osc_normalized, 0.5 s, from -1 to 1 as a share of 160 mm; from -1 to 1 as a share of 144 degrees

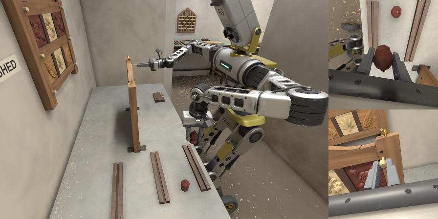R 529 -351 351, 100 0 -4, 0 -100 -1, 14. L 356 270 222, 0 0 -100, 99 -17 0, 37. Base. Camera 602 776 695, -19 -83 -53, -98 20 3

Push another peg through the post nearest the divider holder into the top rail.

[0.012, 0.016, 0.030, 0.001, -0.010, 0.001, 1.00, 0.000, 0.000, 0.000, 0.000, 0.000, 0.000, 0.50, 0.000, 0.000, 0.000]
